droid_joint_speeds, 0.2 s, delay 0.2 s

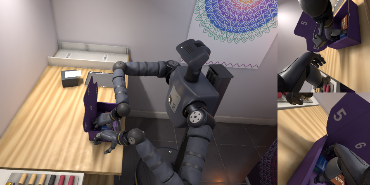R joints 92 8 -100 98 55 -97 100, 521 13 884, -2 -18 -98, 98 -21 2, 89, tips 15 -5 125, 21 99 126, 4 98 125, -13 99 121, -27 97 106. L joints 42 54 -30 124 59 -65 -17, 538 201 976, 51 9 -85, -47 86 -19, 45, tips 15 -17 124, 22 -77 125, 4 -77 126, -12 -78 122, -27 -80 109. Torso joints 626. Base. Camera 565 833 1834, -21 -75 -62, -98 20 9

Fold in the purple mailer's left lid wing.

[0.25, 0.16, 0.25, 0.30, 0.12, -0.07, -0.12, 0.08, 0.000, 0.000, 0.000, 0.000, 0.000, 0.000, 0.000, 0.000, 0.000, 0.000, 0.000, 0.000, 0.000, 0.000, 0.000, -0.01, 0.01, 0.00, -0.02, 0.01, 0.02, -0.02, 0.53, 0.000, 0.000, 0.000, 0.000, 0.000, 0.000, 0.000, 0.000, 0.000, 0.000, 0.000, 0.000, 0.000, 0.000, 0.000, 0.002, 0.000, 0.000, 0.00]
